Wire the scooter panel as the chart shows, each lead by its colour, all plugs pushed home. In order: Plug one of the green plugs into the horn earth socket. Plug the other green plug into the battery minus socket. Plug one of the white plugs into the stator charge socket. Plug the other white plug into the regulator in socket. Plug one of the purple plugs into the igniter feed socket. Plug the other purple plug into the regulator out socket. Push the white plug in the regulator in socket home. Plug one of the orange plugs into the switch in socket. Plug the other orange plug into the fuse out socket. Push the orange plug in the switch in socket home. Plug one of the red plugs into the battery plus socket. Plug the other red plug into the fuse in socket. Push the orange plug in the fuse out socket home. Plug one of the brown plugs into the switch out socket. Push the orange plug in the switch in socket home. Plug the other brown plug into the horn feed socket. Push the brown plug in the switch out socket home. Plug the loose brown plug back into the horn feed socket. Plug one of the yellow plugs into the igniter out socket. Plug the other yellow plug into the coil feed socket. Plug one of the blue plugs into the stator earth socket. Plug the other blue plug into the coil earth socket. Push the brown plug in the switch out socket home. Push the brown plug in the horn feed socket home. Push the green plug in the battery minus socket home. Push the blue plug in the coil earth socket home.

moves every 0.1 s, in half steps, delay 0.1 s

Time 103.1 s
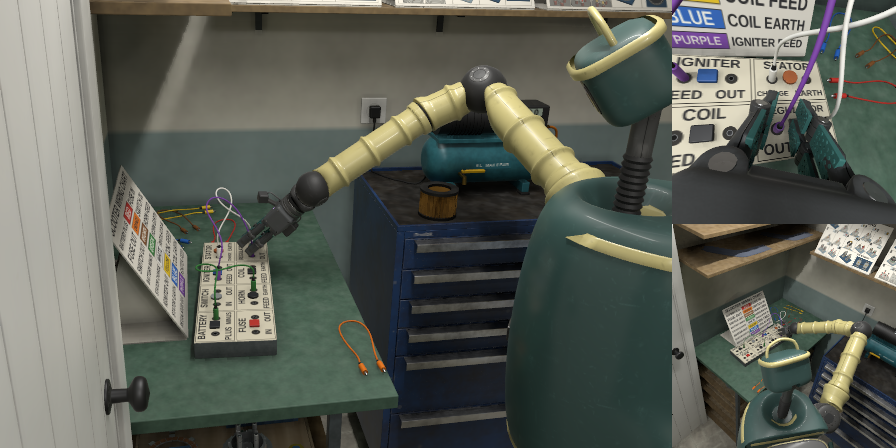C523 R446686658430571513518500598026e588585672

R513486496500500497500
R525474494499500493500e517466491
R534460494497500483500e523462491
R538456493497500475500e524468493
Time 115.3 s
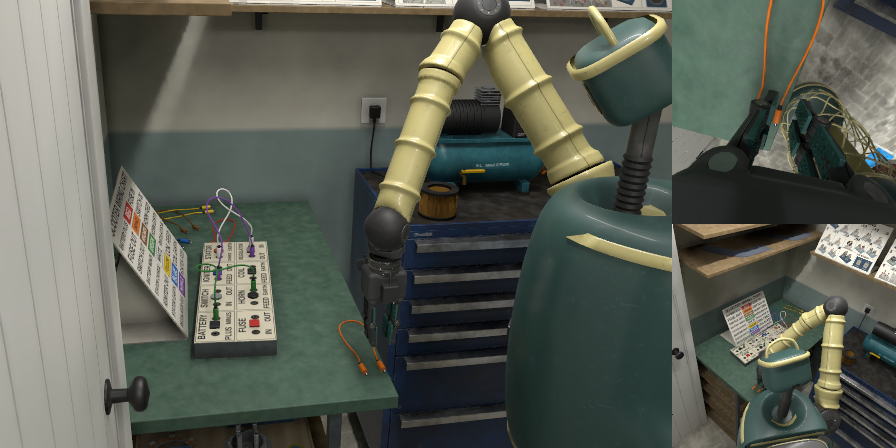C523 R525689557500600501596500528026e571537617

R496500496500494500500
R497506497500496500500
R500516500
R501532499
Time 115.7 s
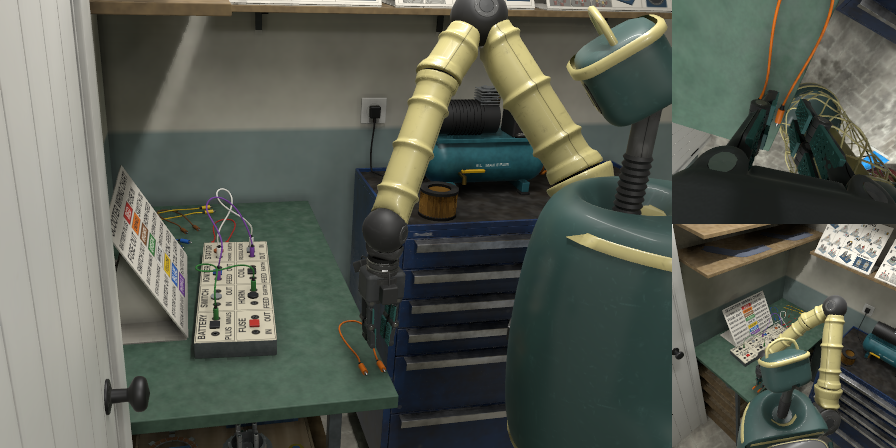C523 R524690557500600501595500531026e569538616

R501542499
R501544499e465516482
R500540500e467516485
R500528500e476510485
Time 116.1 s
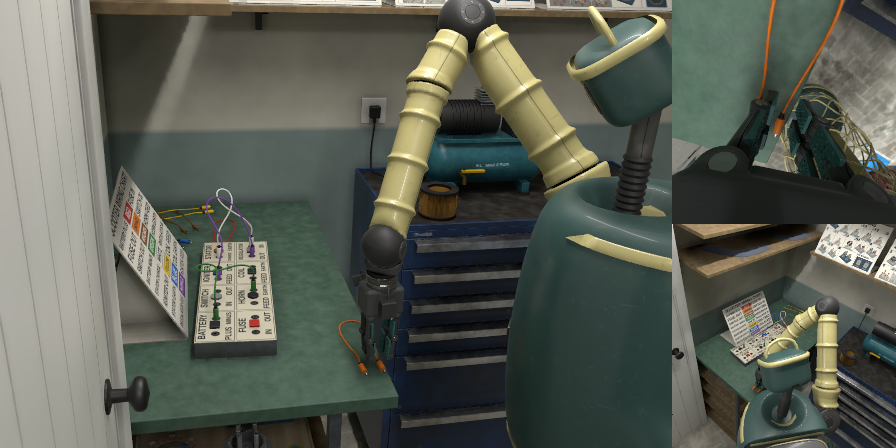C523 R524699557500600500595500531026e561541611

R500516500e487504487
Re496500493
R500502500
hold
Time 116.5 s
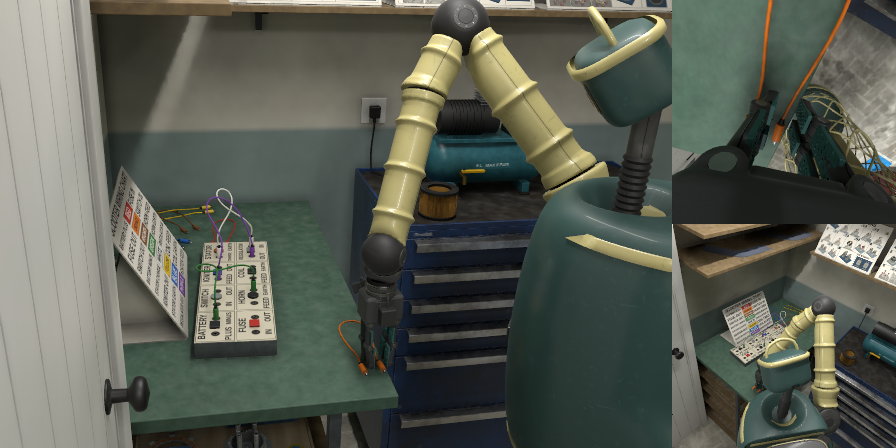C523 R524702557500600501595500531026e559542609

hold
R500500500499500499482
hold
R500500500500500500500
hold
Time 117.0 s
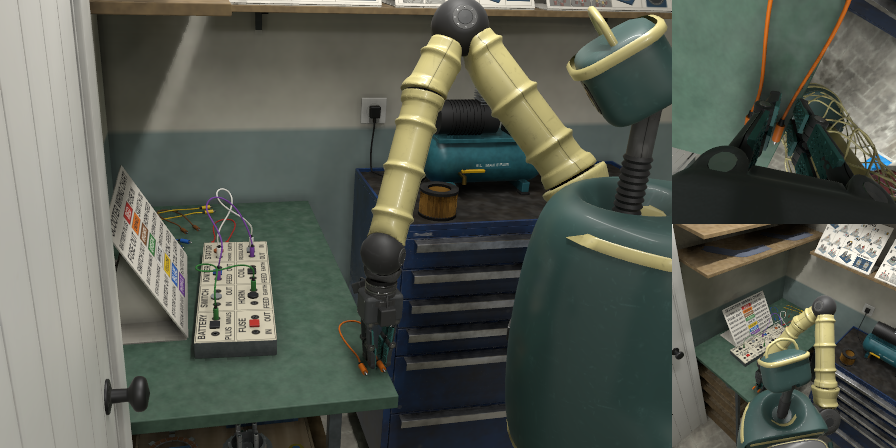C523 R524702557500600500595500531011e560542610

hold
R500500500500500500496
R500492500500500500504
R500478500
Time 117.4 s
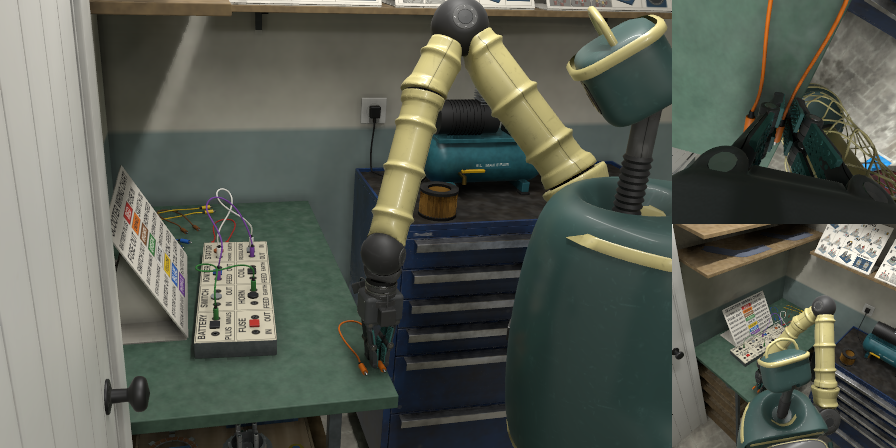C523 R524701557500600500595500531011e560542610

R501458499
R501440499
R500440500e550484538
R500454500
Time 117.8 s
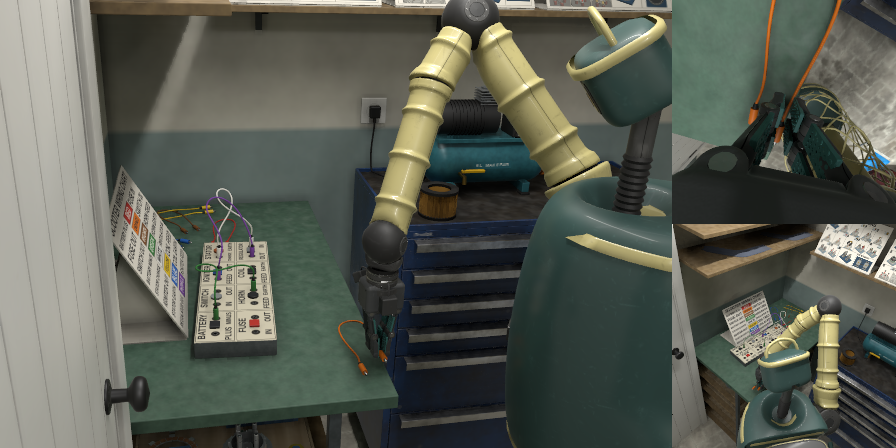C523 R525691557500600500595500531011e569538616

R500476500
R499490499
hold
R500500500
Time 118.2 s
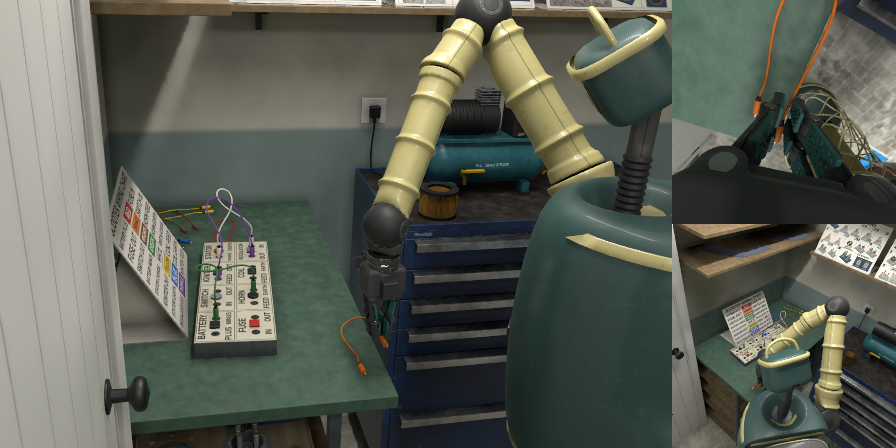C523 R525687557500600500595500531011e572537618

hold
hold
R499486499501494501500
R497466500501486501500
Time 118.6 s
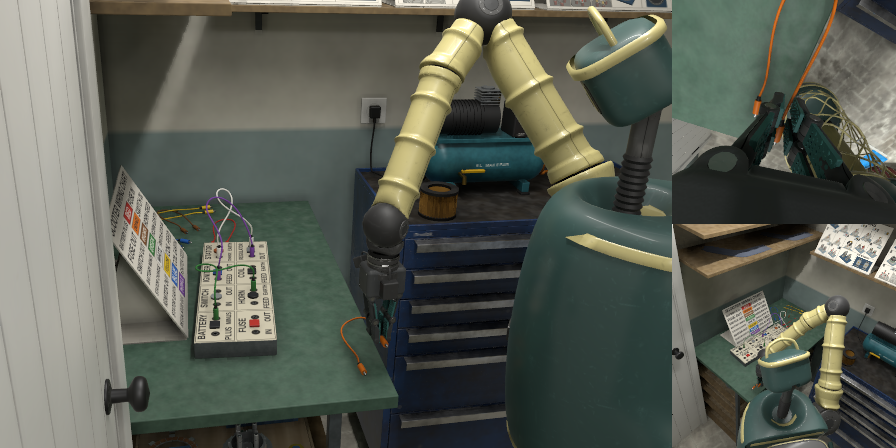C523 R525686557500600500595500531011e573537618

R497442497506470503500e537492525
R494424494510452504500e545490528
R491412492513442507500e551488528
R490410493511438508500
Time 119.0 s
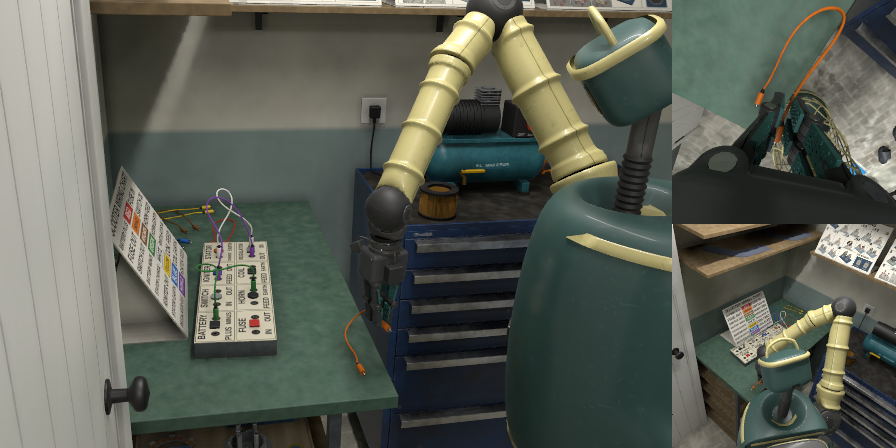C523 R523673556496600505583500556011e583534624

R483412497510436510500
R470416502509436511500e543506542
R452430509507436513500e526522551
R435446517506436511500e511534554
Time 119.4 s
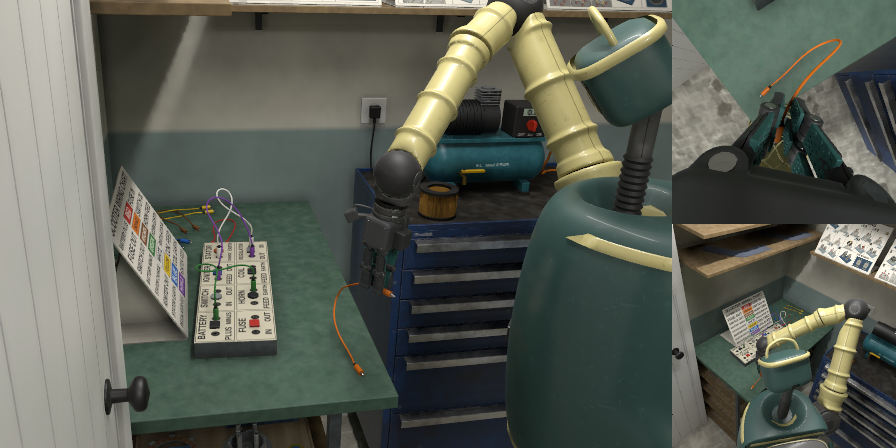C523 R519654556485599508548500588011e592535633

R424468523504436513500e497546557
R419484524501436516500e489554559
R418494526500436517500e485562564
R418498529500436517500e485572567
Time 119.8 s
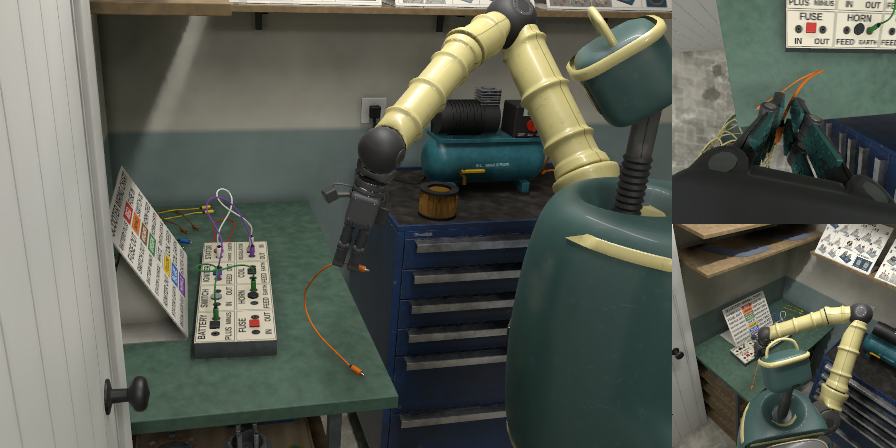C523 R503648561474597500502500600011e590547645

R419500530497436517500e485580569
R421500529496436516500e486586568
R422498530493436516500e483592565
R422500530492436514500e479600561
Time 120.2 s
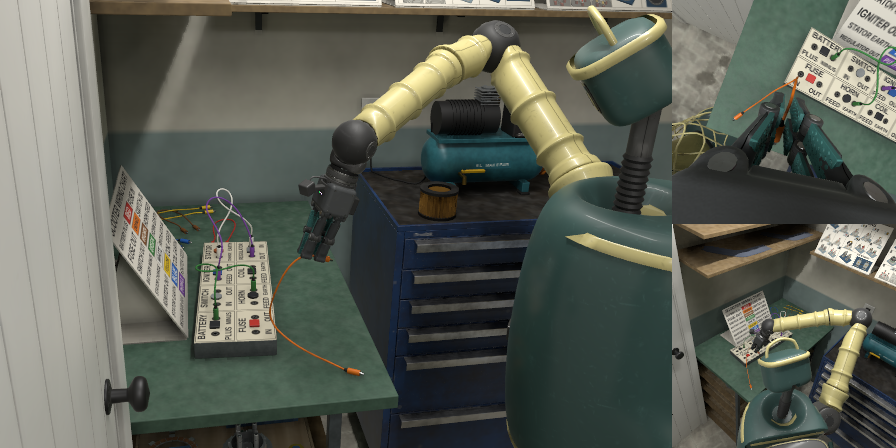C523 R486647567468593484456500590011e586565659

R422500533490438513500e473604552
R422500533489438511500e466606543
R424500531487436510500e458604531
R424500534487436510500e446600517
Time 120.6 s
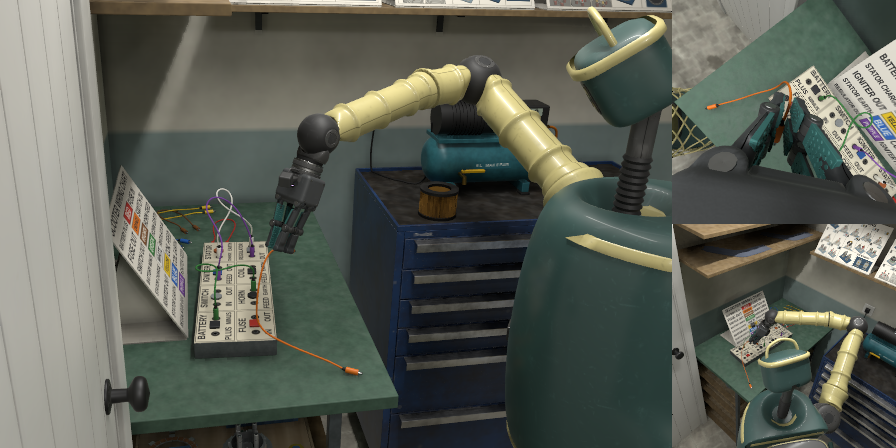C523 R469647574473589463420500560011e578587668

R422506536486436509500e438596503
R424512534486436506500e428590488
R429530531486438503500e415588472
R436546527484436501500
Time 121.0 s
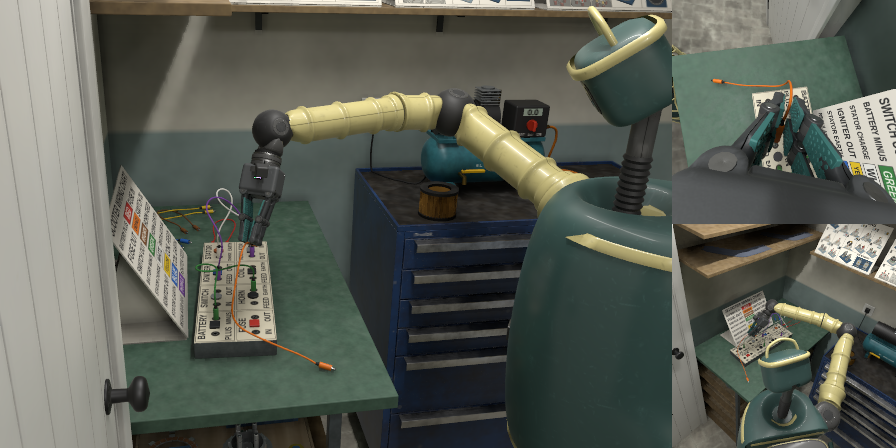C523 R453648582492583445401500516011e563606666

R449564523486436500500
R463576517487436499500
R476584510489436497500e414572434
R483586506489438494500e418572427
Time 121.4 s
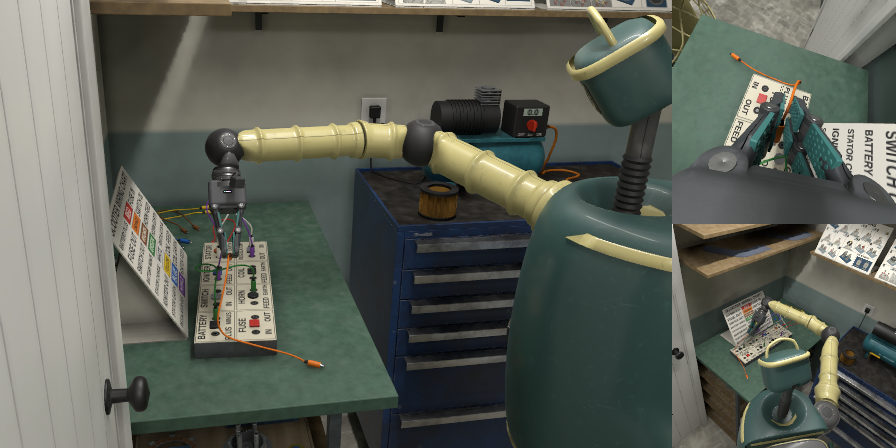C523 R443662587520576439405500469011e545623655

R486584506491444494500
R489574506494454494500
R493548501497470497500
R497526497
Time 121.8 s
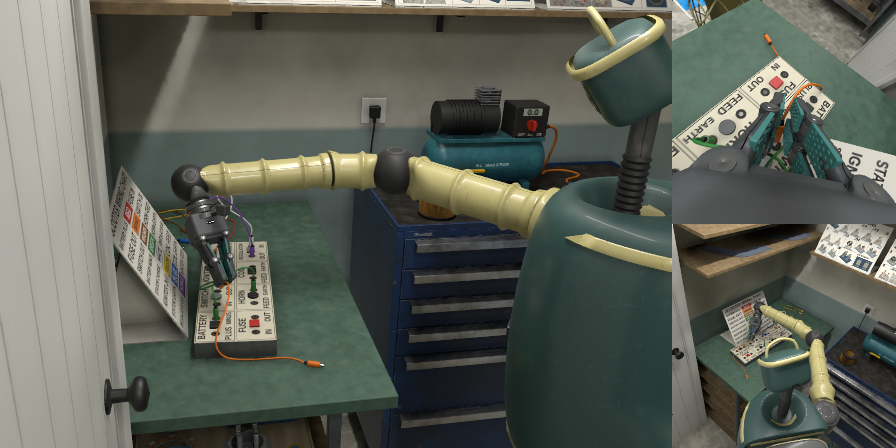C523 R441679589545571445423500436011e533633641

R499514496501496499500
R499508499501498499500
R499506499
R500502500
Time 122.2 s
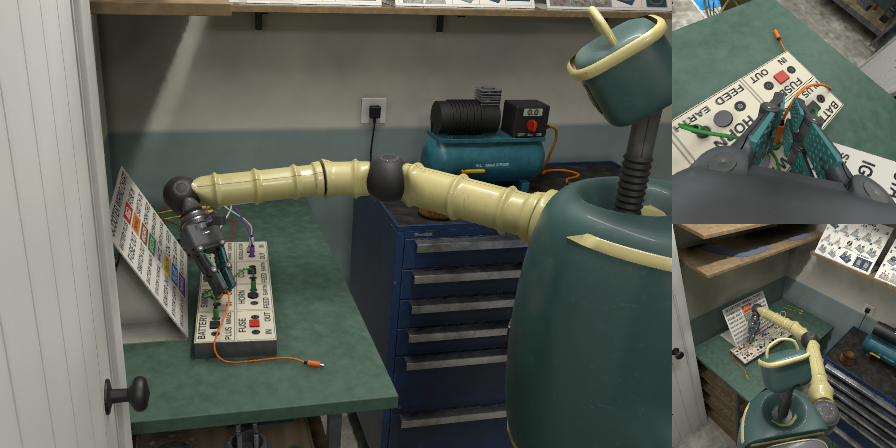C523 R440682589547571447426500433011e531634639

hold
hold
hold
R501510496
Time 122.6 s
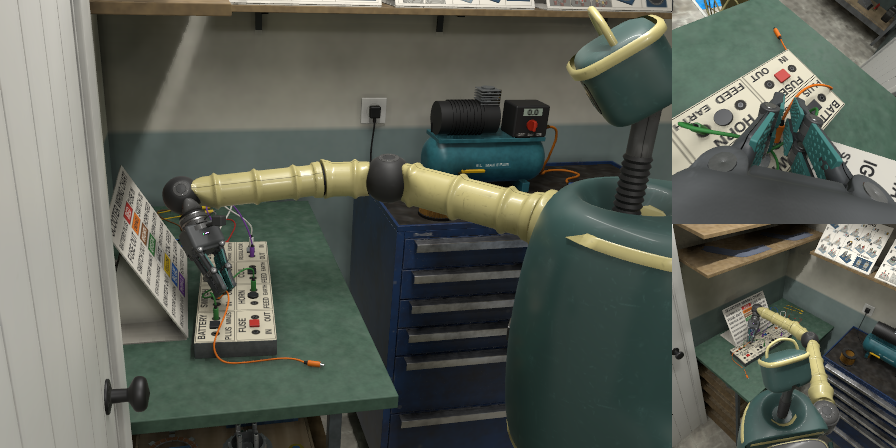C523 R440682589547571448426500433011e531634639

R501518493
R500518494
R499512499
R499508501
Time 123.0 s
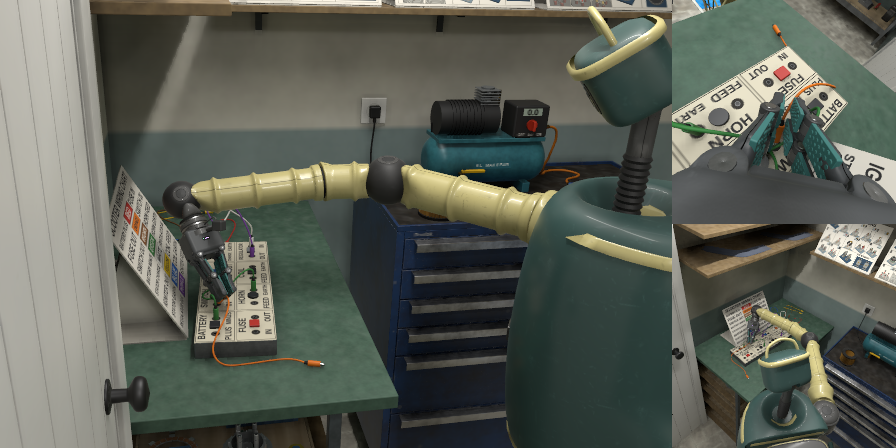C523 R440685588547571448426500433011e531635639

R497506503
R493502507500500500500
R492498511
R489498514
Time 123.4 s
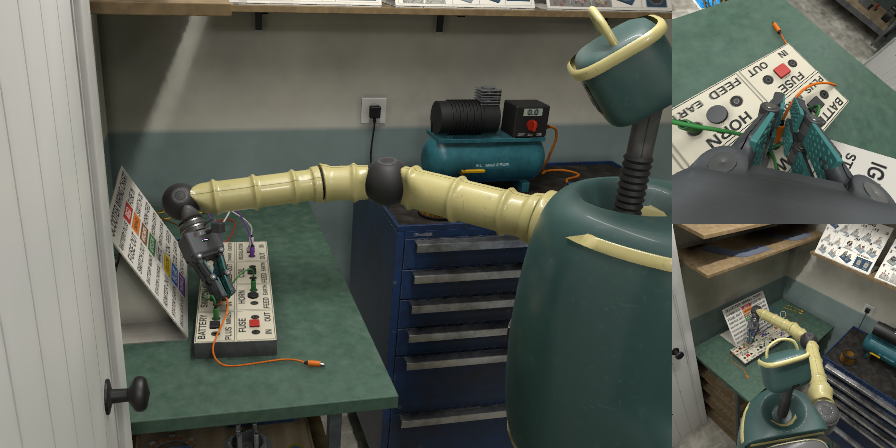C523 R439685588548570447426500433011e530636638

R489498514
R489500514
R489502514
R489504514e494504494
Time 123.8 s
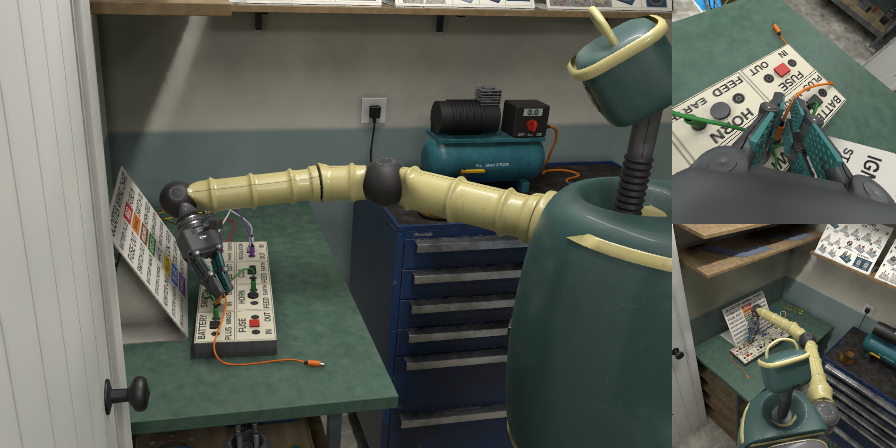C523 R438684590548570447426500433011e529635636

R489508514503500503490e496506496
R492512511
R497518506
R499522504
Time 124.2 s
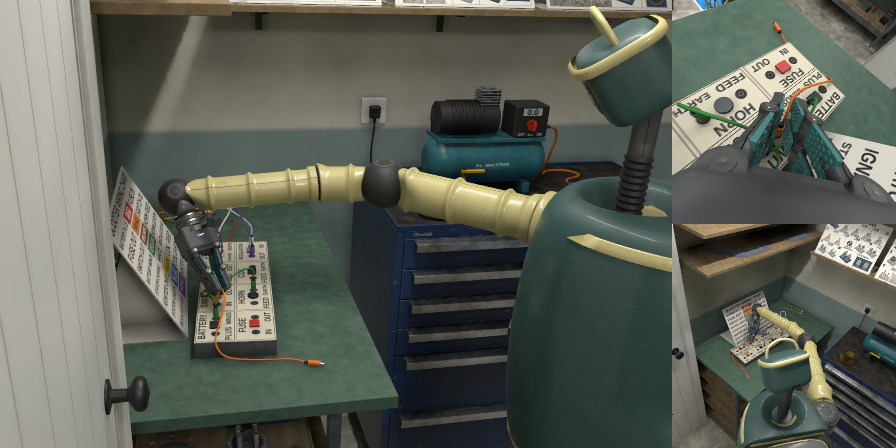C523 R437684591548570447426499433011e528636636

R497526503
R497528503
hold
hold
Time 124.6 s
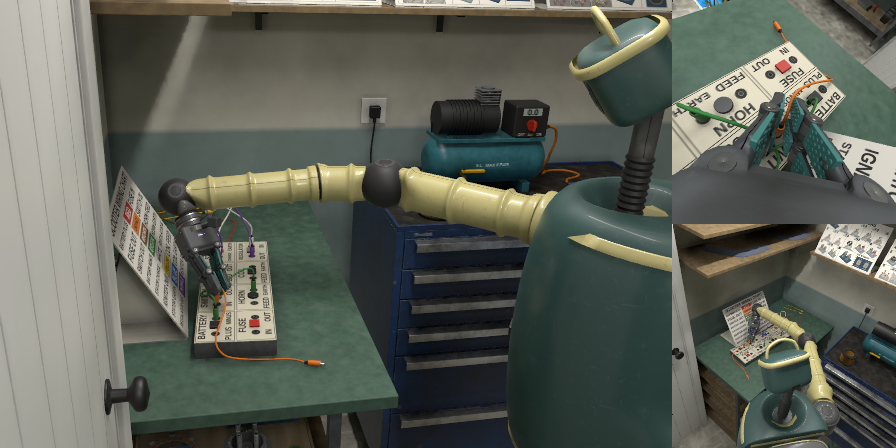C523 R437684591547570447426499433011e528636635

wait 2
R499508501
R500492500
R504482499
R506474497
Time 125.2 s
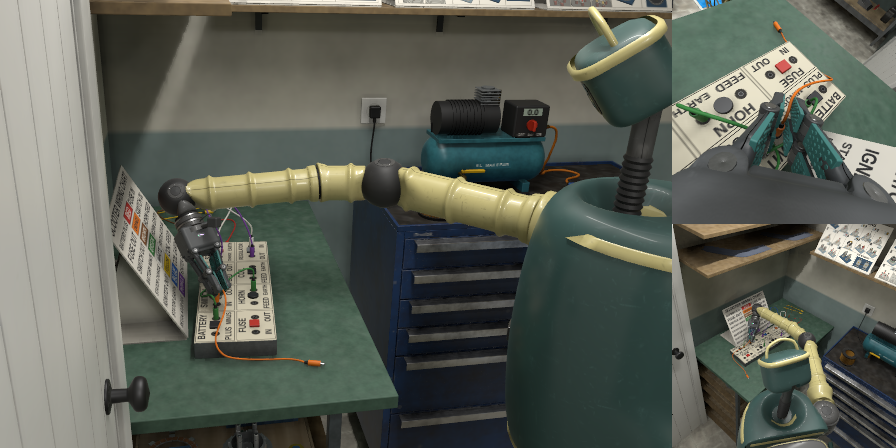C523 R437683591548570447426500433011e529634637

R506482494
R504496496
R503504497
hold
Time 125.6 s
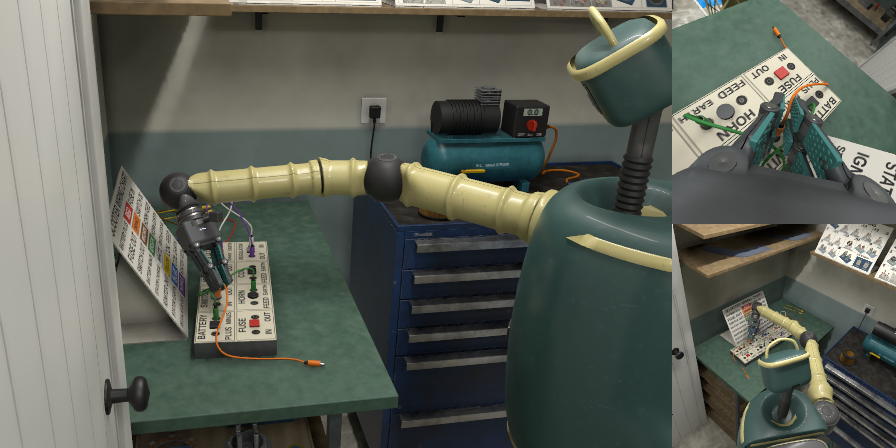C523 R438680590547571448426500433011e530633638

hold
hold
hold
R503512497500500500504
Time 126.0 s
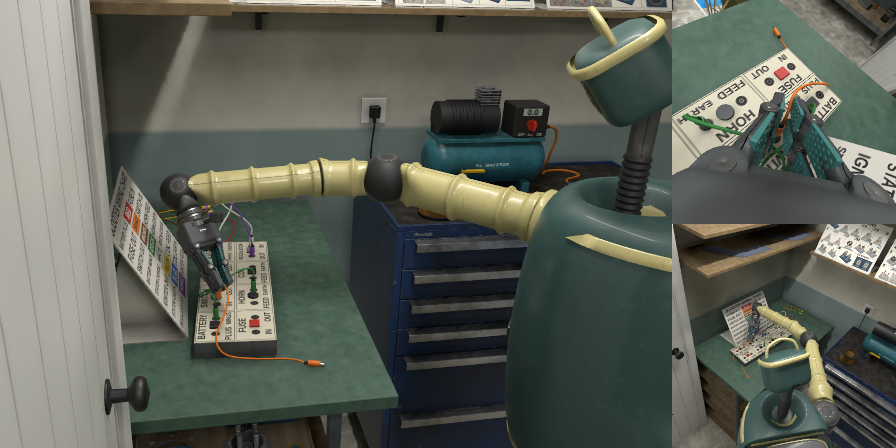C523 R438680590547571447426500433011e530633638

R503520494
R501520496
R499514499
R499510501
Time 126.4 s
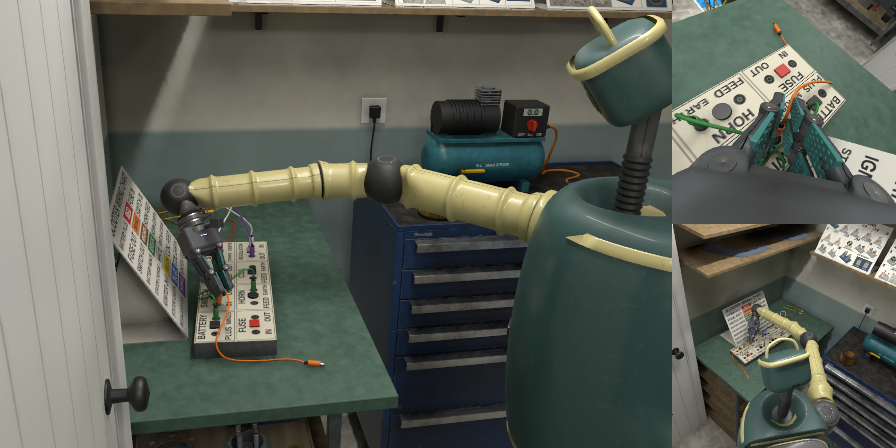C523 R438684590547571447426500433011e530634638

R497512503
R494514506e497514497
R490514510
R489514511
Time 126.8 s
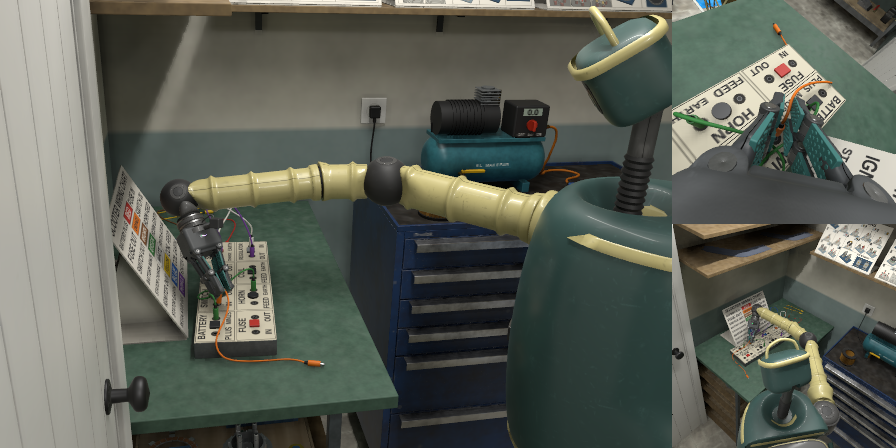C523 R438684590548570447426500433011e529636637

R490514510501500501490
R496516504
R499520501
R500524500
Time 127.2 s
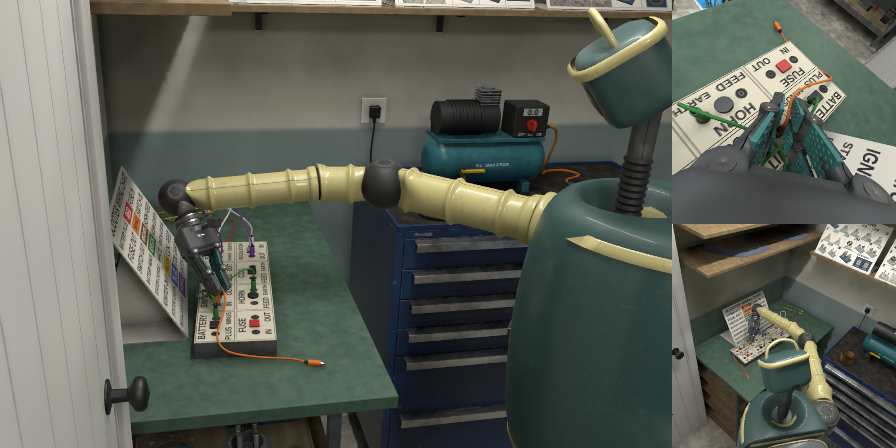C523 R437684591548570447426499433011e528636636

R499528499
R499530499
hold
hold
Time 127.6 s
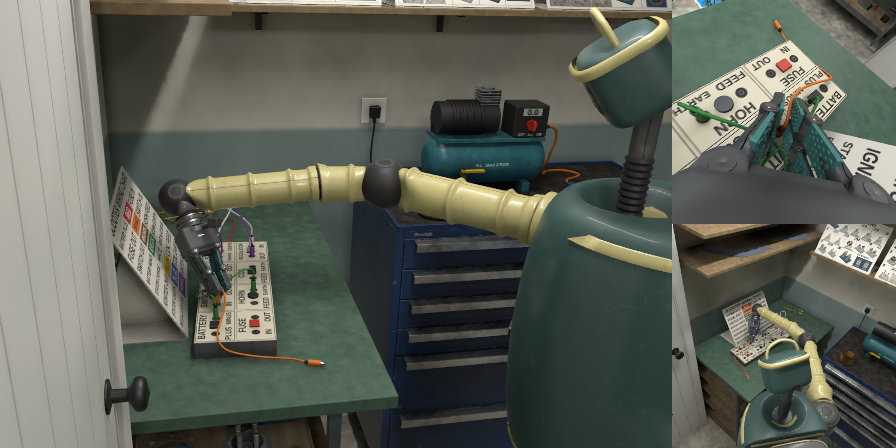C523 R437684592547571447426499433011e528636635

hold
hold
R500508500
R499488501
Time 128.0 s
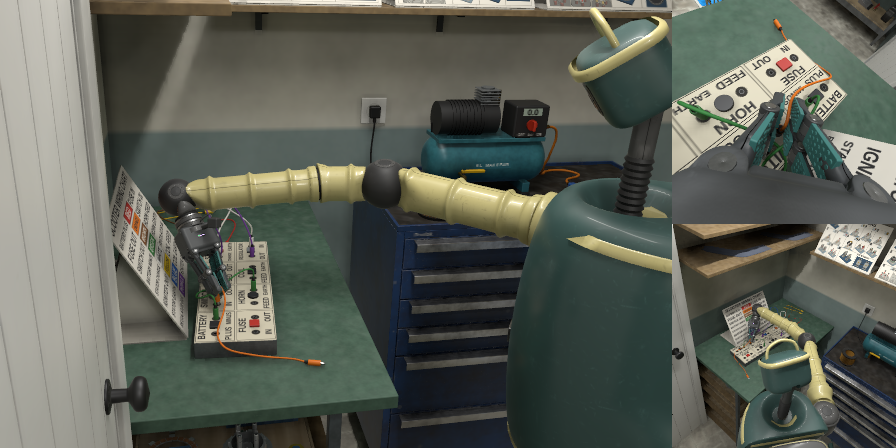C523 R437684592547571447426499433011e528636636

R497470503
R497454506
R494462506
R492480506
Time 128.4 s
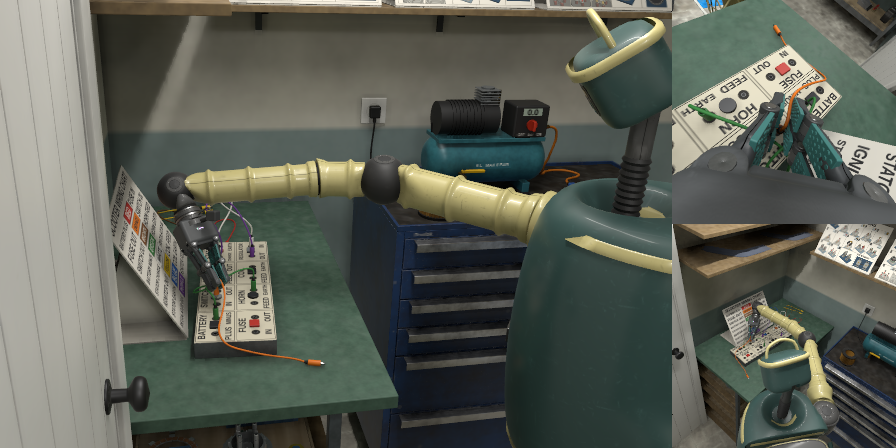C523 R436678593547571447426499433011e528632635

R494504503e499488493
R501522499e499492499
R506522494e500502503
R504514496
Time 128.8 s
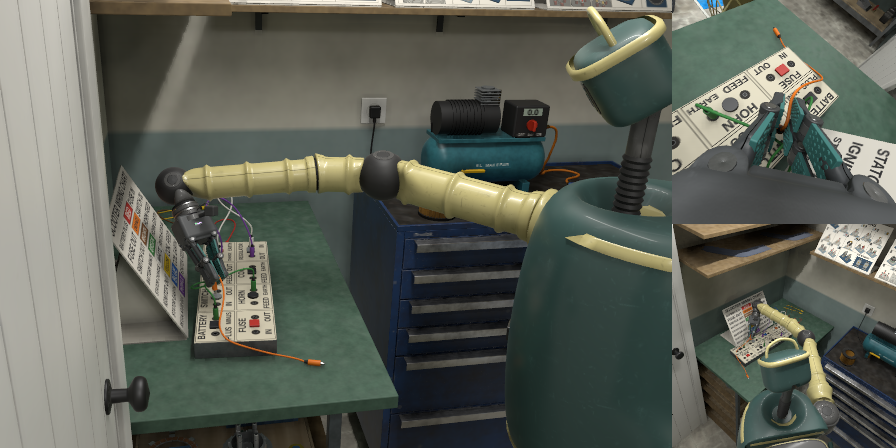C523 R436679593548571448426500433011e528631634

R501506499
hold
hold
hold
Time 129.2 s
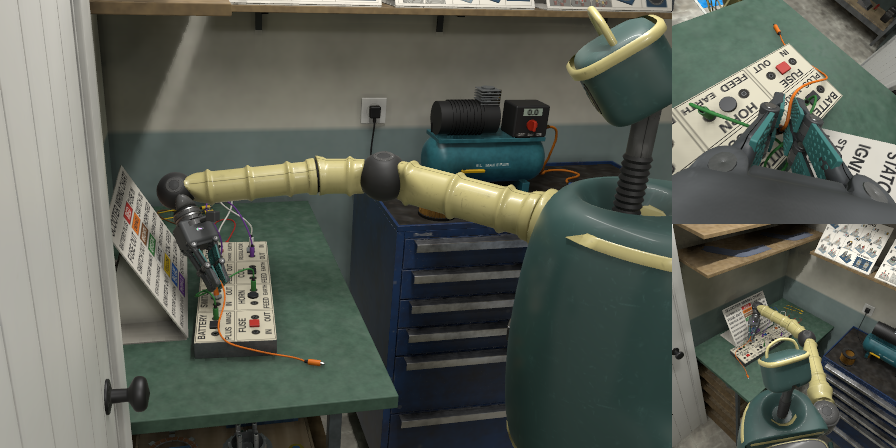C523 R436681593547571447426500433011e528631635

hold
R496502499
R493506496
R494510497
R499514499
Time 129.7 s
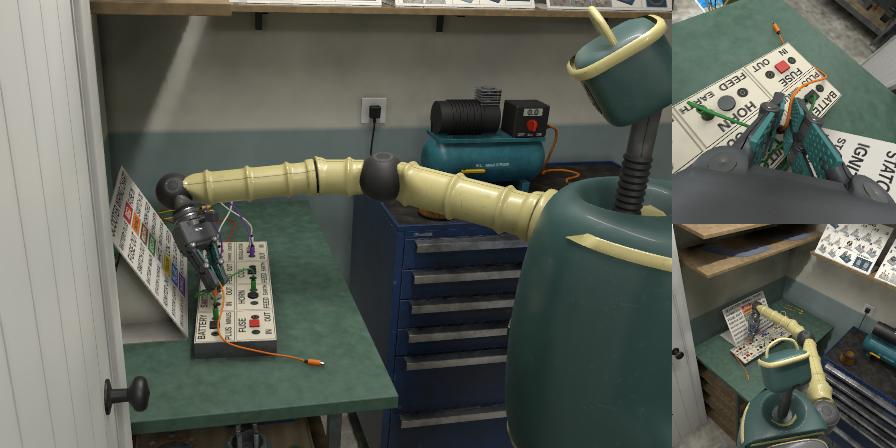C523 R435682592547571447426500433011e527632633

R501512501
R503508500
R507504501
R511502503
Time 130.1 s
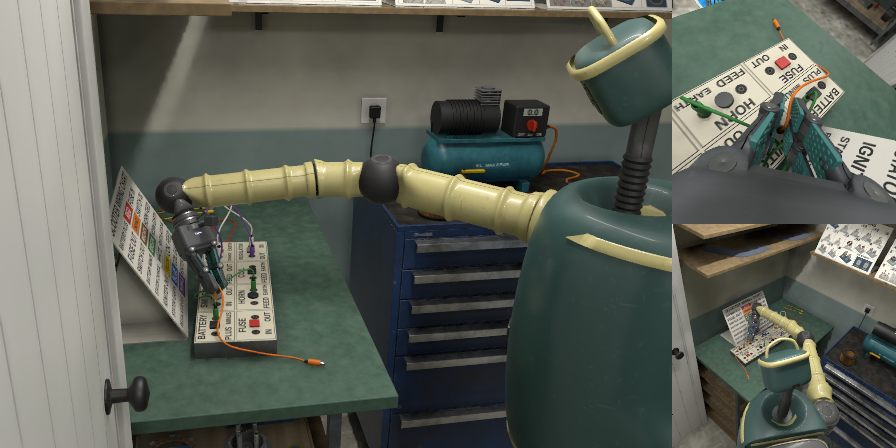C523 R435684592547571447426500433011e528632634

R513500507
R514500506
R516500504
R514498506
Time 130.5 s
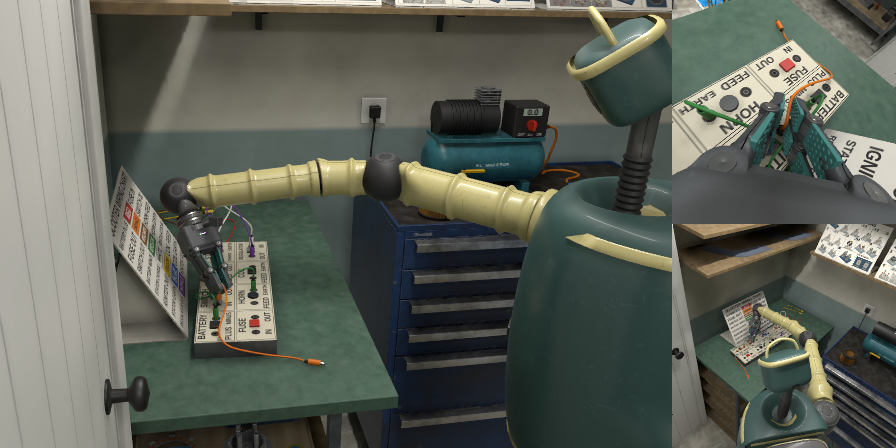C523 R438684593547571448426500433011e530632638

R507496504
R499492499
R491488494
R487486493
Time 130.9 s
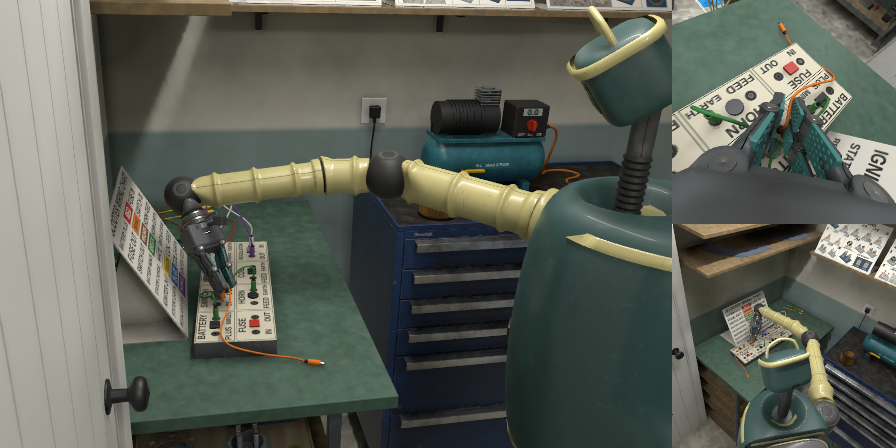C523 R439683594547571447426500433011e530631638

R487490496
R490494496
R492496497
R493498496
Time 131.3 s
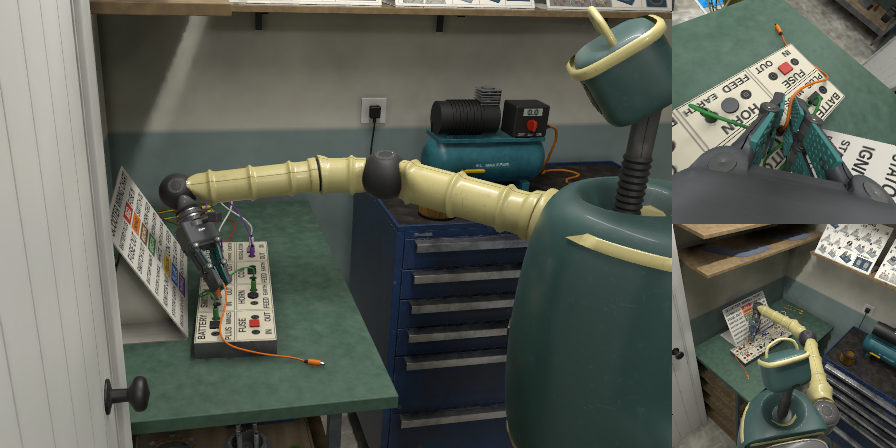C523 R436681593547571447426500433011e528630635

hold
R499500499
hold
hold
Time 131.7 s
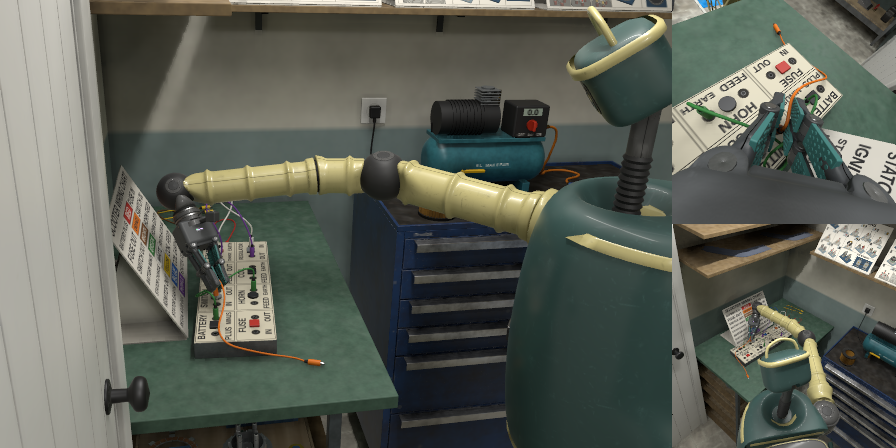C523 R436681593547571448426500433011e528631635

hold
R513500504
R521504510
R517508508
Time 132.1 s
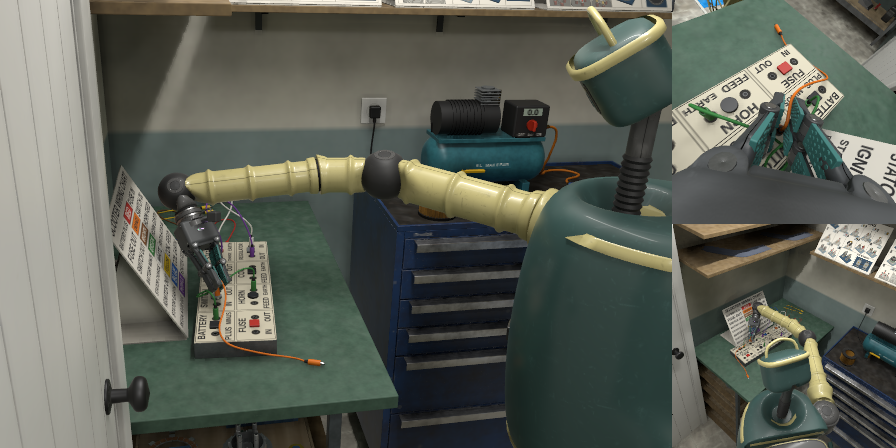C523 R438681594547571448426500433011e530630637

R506512503e504512507
R499512499e500514500
R497508497
R490502496
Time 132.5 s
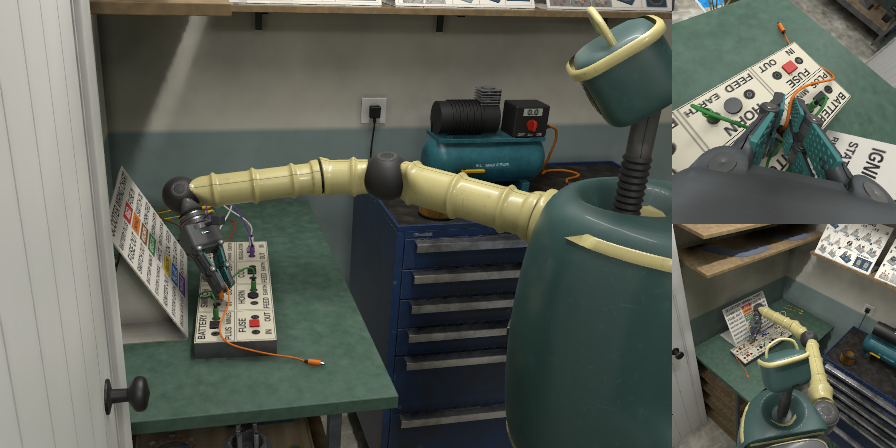C523 R438684594547571447426500433011e530632638

R480502492
R475502489
R475500489
R475500489
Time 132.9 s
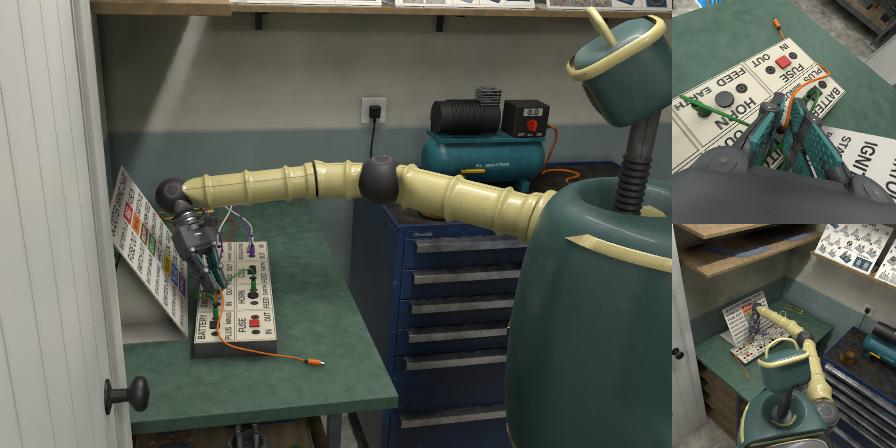C523 R434684592548570447426500433011e526633632

R476500490
R487498493
R500494500
R511488506
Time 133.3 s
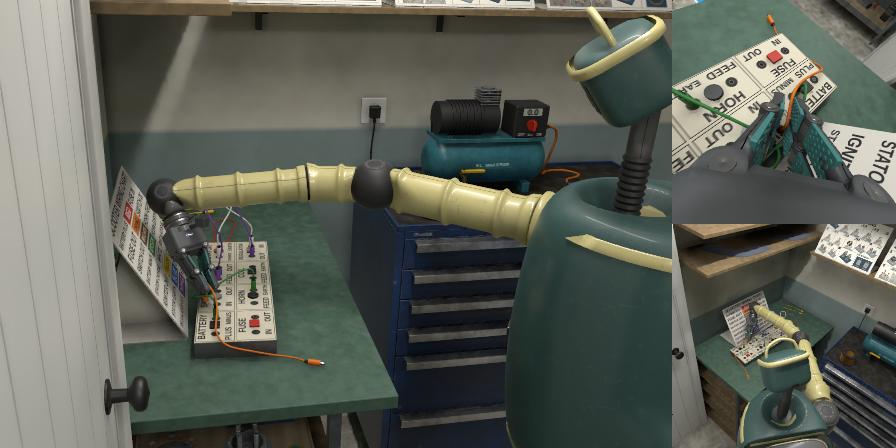C523 R431683591548571448426500433011e523633627

R518486507
R517488506
R514492506
R510496504
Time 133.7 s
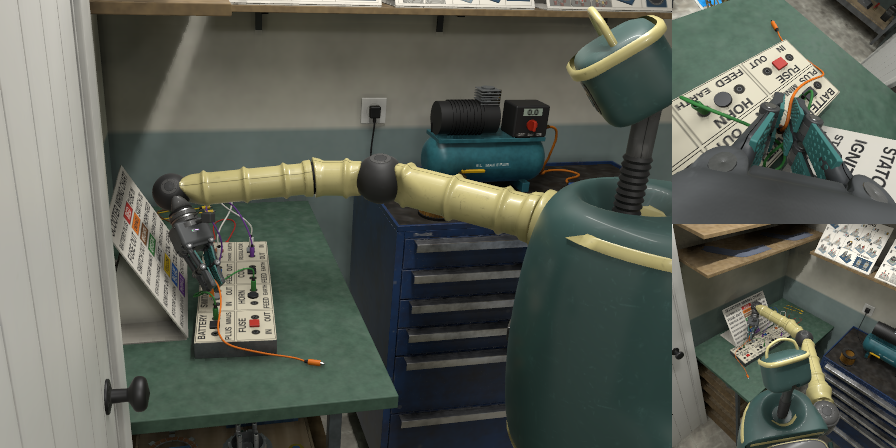C523 R434681592547571448426500433011e527631633

R508498503
hold
R503498500
hold
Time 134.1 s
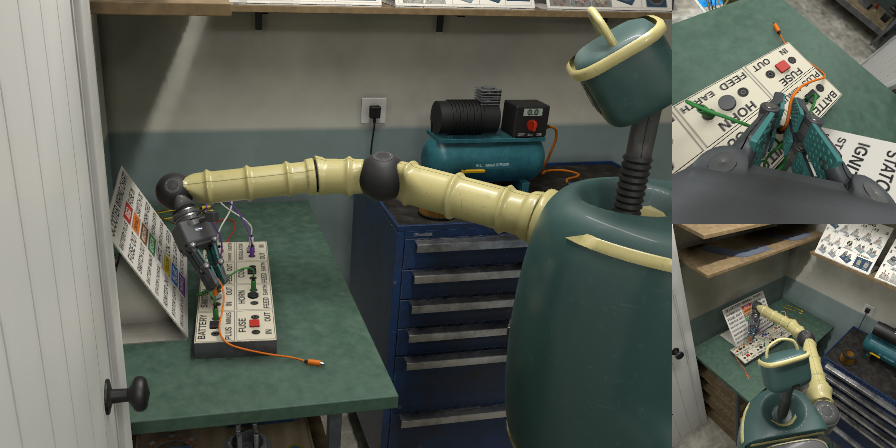C523 R435681593547571448426500433011e528631634

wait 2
R501510499500500500504
R501520499
R501520501
R500514500
